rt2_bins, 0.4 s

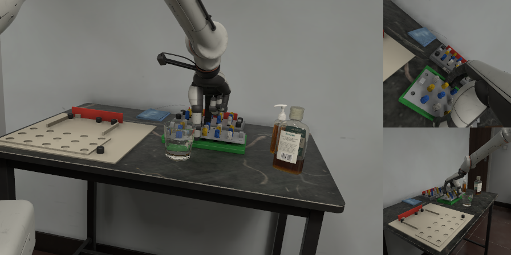R 674 -474 795, -2 -3 -100, 92 -39 0, 95, tips 21 8 176, 34 124 178, 8 125 178, -15 61 79, -31 60 72. Base. Camera -288 -203 1078, 93 -24 -27, -22 -97 9

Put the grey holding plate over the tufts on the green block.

0 128 128 127 128 128 128 105 128 121 128 129 132 128 128 131 128 128 128 128 128 128 128 128 128 128
